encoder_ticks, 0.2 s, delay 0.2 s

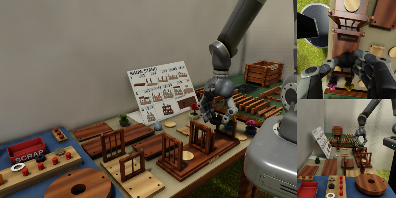R joints 45 11 15 137 -15 38 -28, 362 -183 129, 0 0 -100, 99 -13 0, 48, tips 0 -36 176, 30 31 178, 0 36 179, -30 31 178. Torso joints 715. Base. Camera 61 625 524, 60 -72 -35, -78 -63 -3
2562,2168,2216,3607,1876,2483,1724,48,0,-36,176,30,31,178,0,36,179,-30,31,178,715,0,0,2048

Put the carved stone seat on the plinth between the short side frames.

2527,2236,2189,3642,1876,2364,1854,33,0,-31,175,30,31,178,0,30,178,-30,31,178,715,0,0,2048
